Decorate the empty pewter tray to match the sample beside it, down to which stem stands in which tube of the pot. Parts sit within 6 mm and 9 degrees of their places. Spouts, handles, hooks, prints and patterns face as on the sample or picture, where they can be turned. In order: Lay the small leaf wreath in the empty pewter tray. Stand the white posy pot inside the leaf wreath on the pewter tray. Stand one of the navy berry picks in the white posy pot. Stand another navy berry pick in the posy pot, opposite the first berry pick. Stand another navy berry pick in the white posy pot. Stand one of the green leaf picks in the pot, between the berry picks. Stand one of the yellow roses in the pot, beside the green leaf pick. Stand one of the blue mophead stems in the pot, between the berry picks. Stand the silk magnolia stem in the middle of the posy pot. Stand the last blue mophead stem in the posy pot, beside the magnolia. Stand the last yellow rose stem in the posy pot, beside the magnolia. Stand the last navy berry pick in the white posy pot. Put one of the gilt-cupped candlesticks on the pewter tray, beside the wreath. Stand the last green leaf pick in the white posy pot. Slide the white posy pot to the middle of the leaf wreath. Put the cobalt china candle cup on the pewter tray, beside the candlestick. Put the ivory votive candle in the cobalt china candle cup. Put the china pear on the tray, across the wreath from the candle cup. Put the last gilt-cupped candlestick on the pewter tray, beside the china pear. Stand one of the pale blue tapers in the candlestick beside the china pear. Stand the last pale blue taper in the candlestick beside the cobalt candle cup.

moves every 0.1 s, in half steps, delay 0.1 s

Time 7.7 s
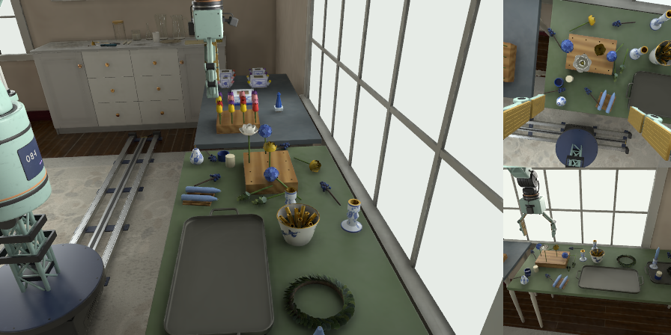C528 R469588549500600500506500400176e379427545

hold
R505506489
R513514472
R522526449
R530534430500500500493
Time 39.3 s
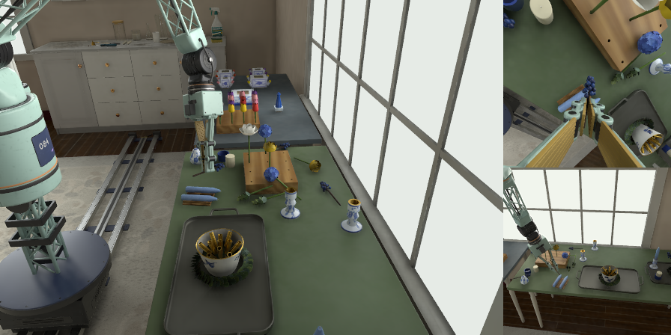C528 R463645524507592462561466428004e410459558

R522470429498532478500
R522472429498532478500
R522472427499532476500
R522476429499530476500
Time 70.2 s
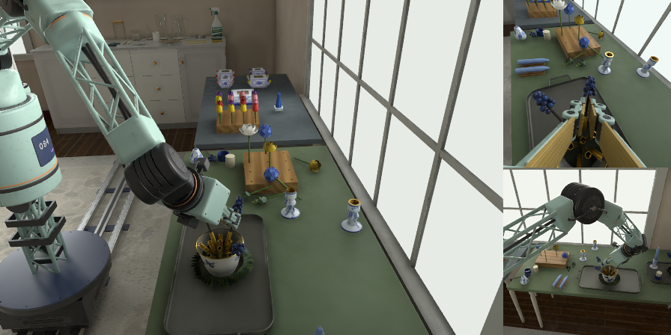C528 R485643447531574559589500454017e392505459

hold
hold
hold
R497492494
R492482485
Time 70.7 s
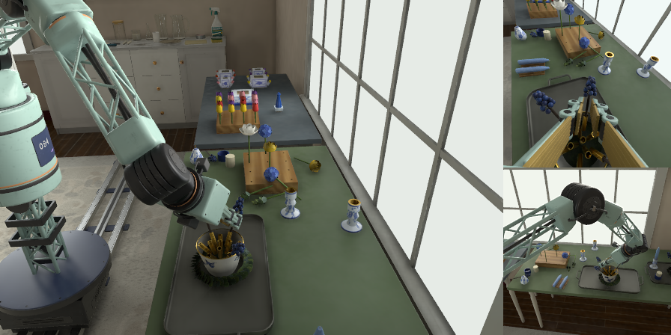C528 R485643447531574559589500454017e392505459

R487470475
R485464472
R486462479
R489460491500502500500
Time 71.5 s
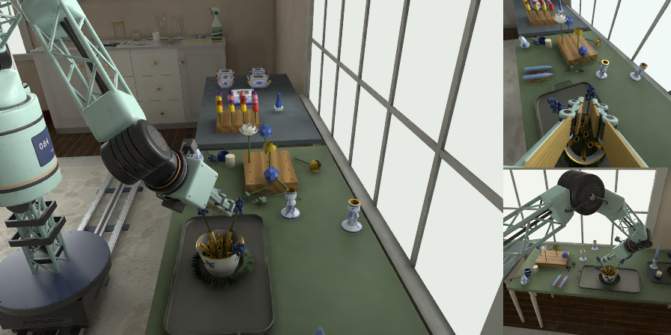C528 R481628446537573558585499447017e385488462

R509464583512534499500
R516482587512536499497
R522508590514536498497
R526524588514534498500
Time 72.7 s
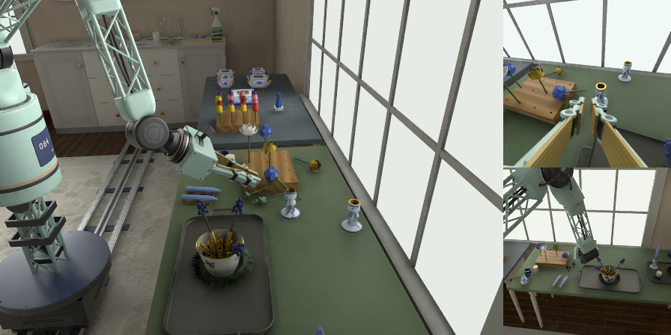C528 R500642495575559531523521405014e404483491

R537548540504516500500
R527538527502508500500
R517522512
R509512507
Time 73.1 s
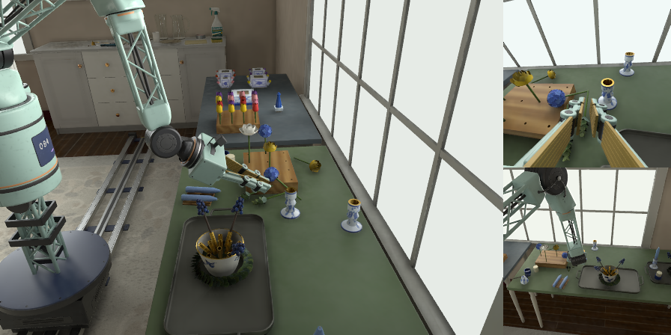C528 R507652502577558526513525404014e411490497

hold
hold
hold
R504510502
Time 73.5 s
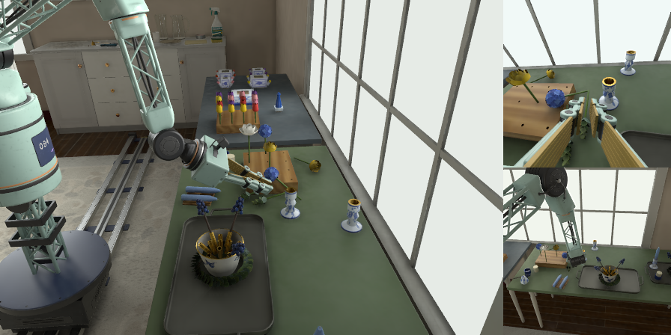C528 R507652503578558526514524404014e412491497

R508522503502500498500
R513530507
R515528506
R513522509
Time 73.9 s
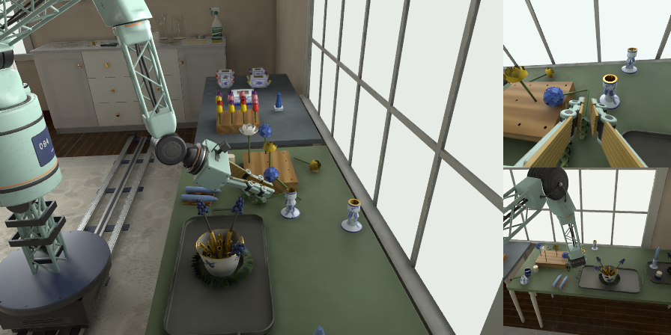C528 R509657504578557526514525404014e414496497

R509520507
R507514505
R504510502
R502504502
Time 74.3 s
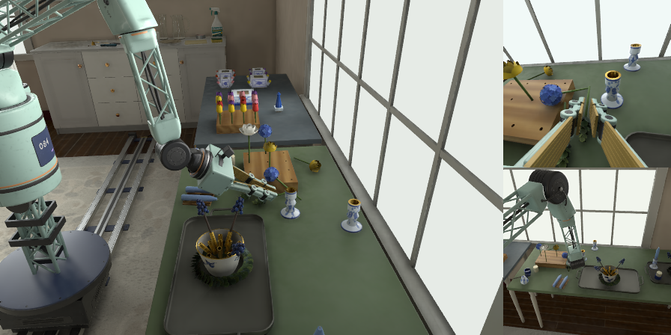C528 R511661505578557526514525404014e416499498

hold
R500500500498500500486
hold
R500500500500500500500
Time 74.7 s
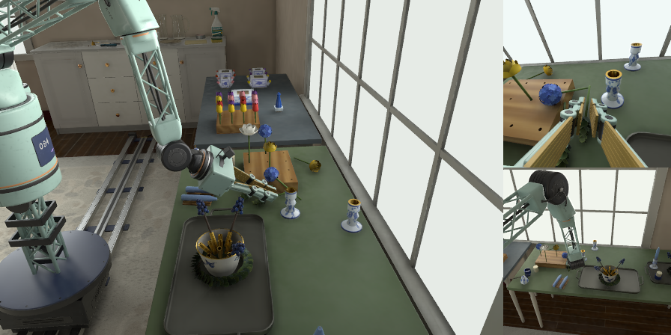C528 R511661505578557526514524404014e416499498

hold
hold
hold
hold
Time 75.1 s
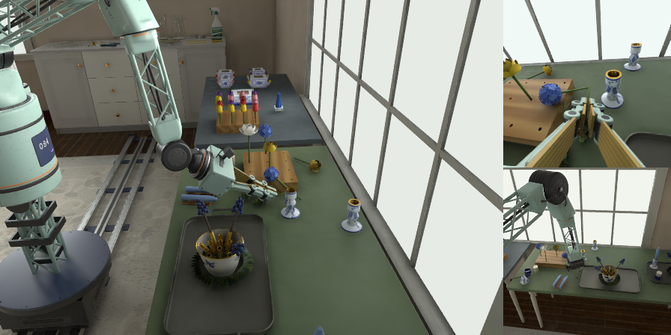C528 R511661505578557526514525404004e416499498

hold
R500488500
R500472500
R500452496505506506500
R499440492511514509500
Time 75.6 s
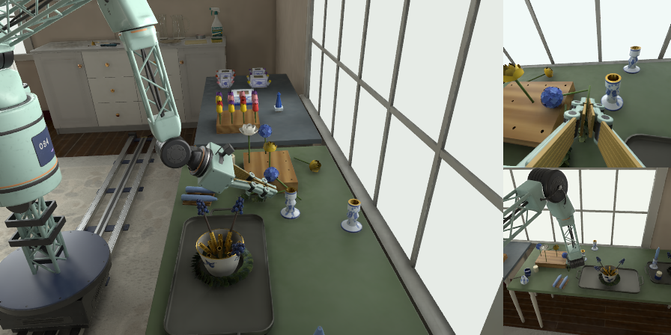C528 R512656505578557525512526404004e415495499

R499442488517520512500
R498450486522524514500
R498460482524528515500
R498466478522528516500
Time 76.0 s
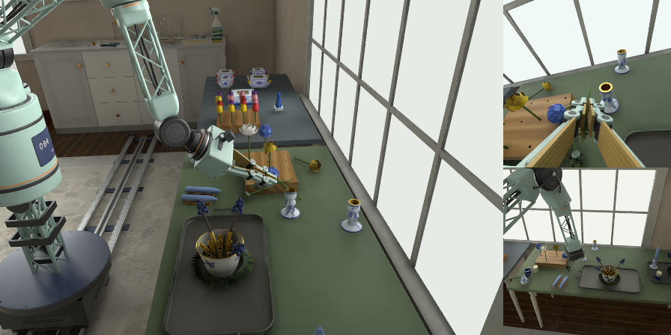C528 R511645502576561521493540409004e410483502

R497472476522528516500
R497478474524528515500
R497478470524530513500
R496482468522530514500
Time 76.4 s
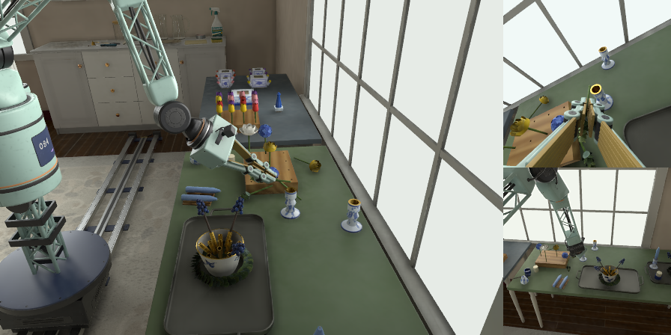C528 R510640497574566516470553421004e406476503

R494486466522530514500
R496486466522530514500
R496488466523530511500
R496490466523530511500
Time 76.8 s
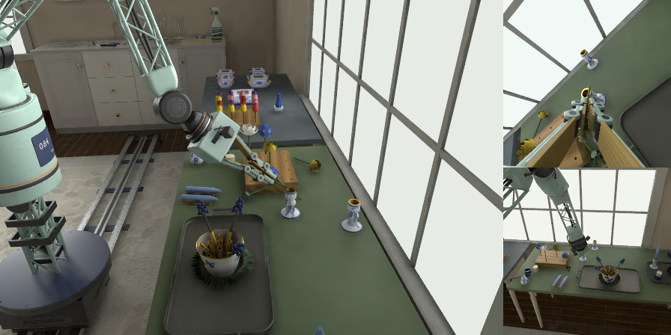C528 R509637490570570512449561440004e404472503

R496490464521530512500
R496488466521528512500
R496488466521530512500
R498490466522530514500
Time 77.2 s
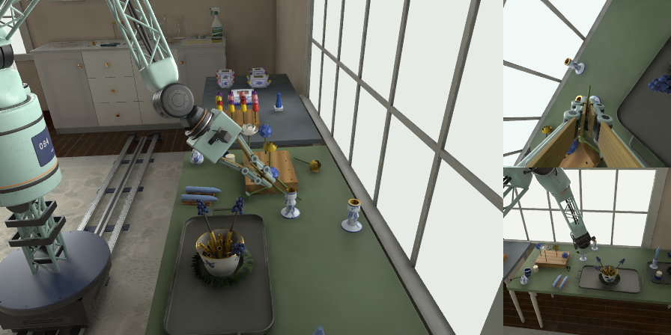C528 R508635482567574510433565463004e401469501

R498492466524530513500
R498492466523530511500
R496492466521532512500
R498490466521532512500
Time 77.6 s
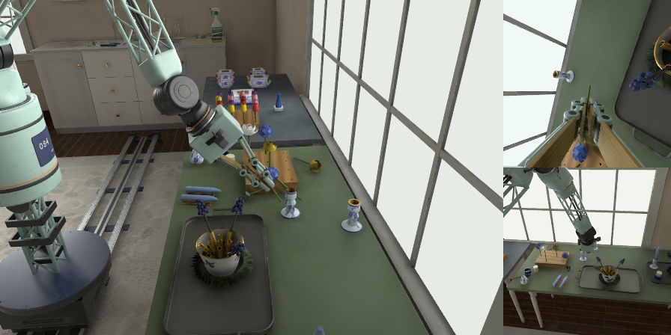C528 R508633475562578508423562490004e399468499

R498492468521530512500
R500492468521530512500
R499494470519530512500
R499494470519528512500
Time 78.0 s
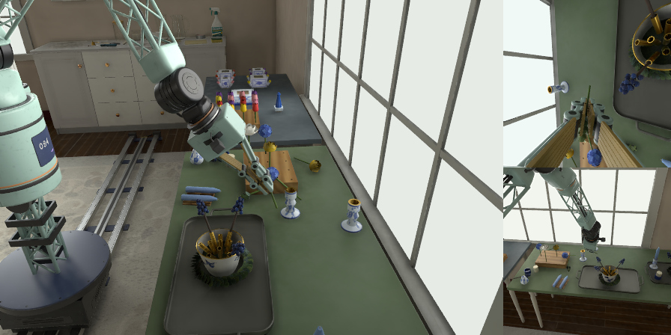C528 R508631469556582508418555516004e398468497

R498494468519528510500
R498494468519530512500
R498494468521532512500
R498494468519532512500
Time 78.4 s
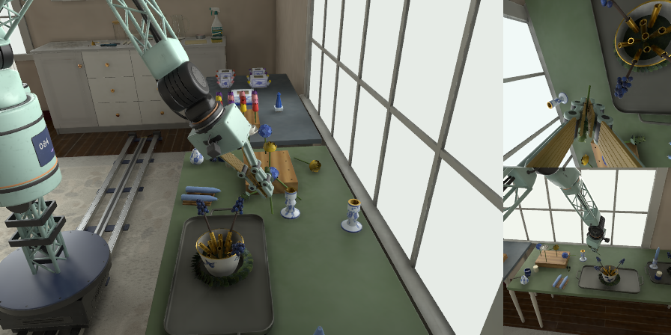C528 R507630462551586509420544541004e397469494

R498494468519530512500
R498494468520532514500
R496496466522532514500
R494498466520532514500
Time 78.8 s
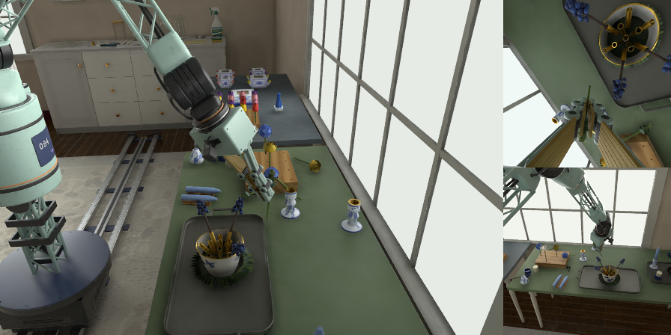C528 R507629455545589511428528564004e397472491

R494498468520532514500
R495500470520532514500
R494500468518532514500
R494500468518530516500
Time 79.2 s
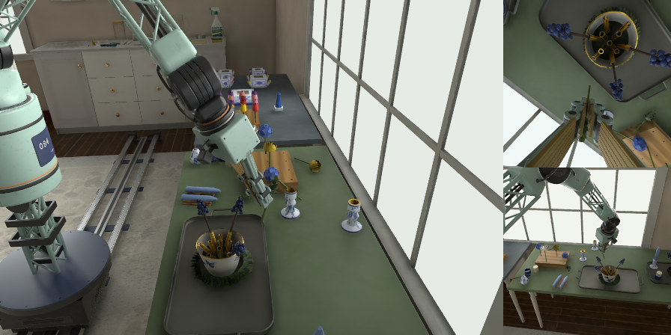C528 R505629449538591515443511581004e397476487

R492500469518530516500
R490504467518532516500
R488504463516532516500
R485508457516530516500
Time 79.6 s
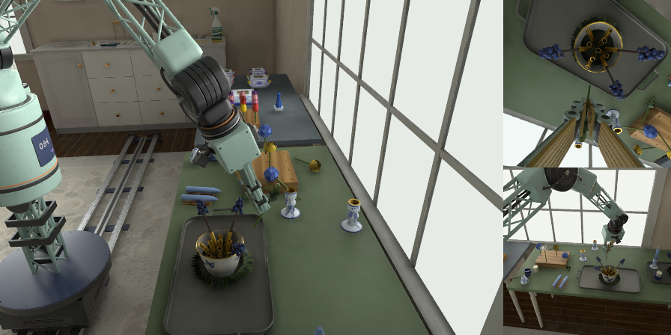C528 R503629441530593519463494593004e398483481

R479514458514524515500
R476520464509516509500
R481520478504508504500
R489512491
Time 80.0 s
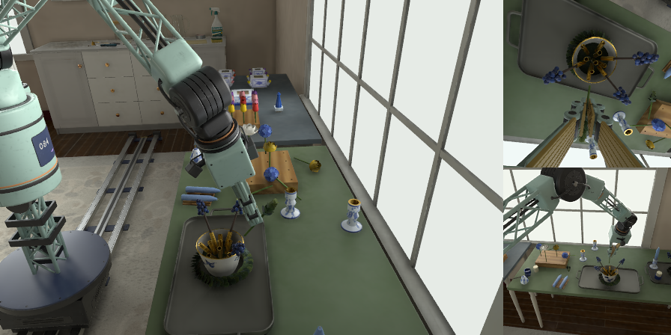C528 R499633434526594523475484596004e398490475

hold
hold
hold
R500502500
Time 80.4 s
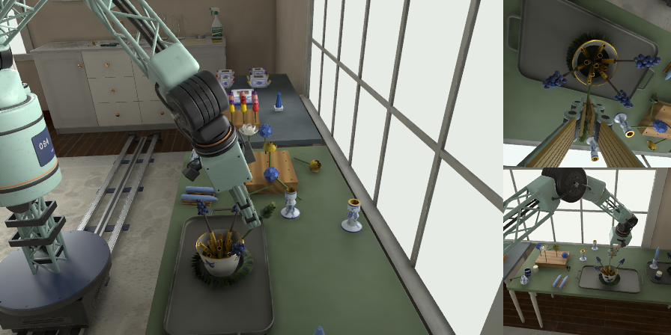C528 R498633434526594522476484596004e398490475

R500504498
R498506498
R496506498
R494506499500502500500
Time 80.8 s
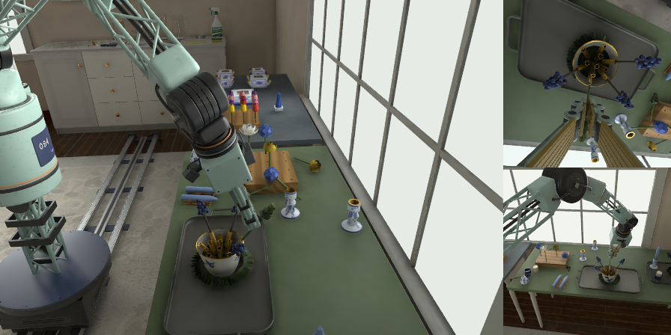C528 R498634434526594522476484596004e398490475

R494508501
R494508501
R496508500
R496506498
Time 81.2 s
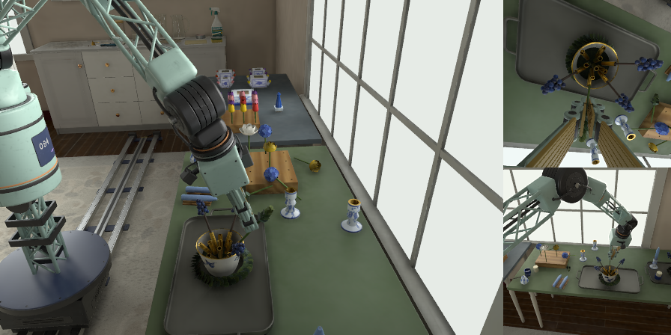C528 R497636434526594522476484596004e397490475

R494506499
R492508499
R492510501
R492510501
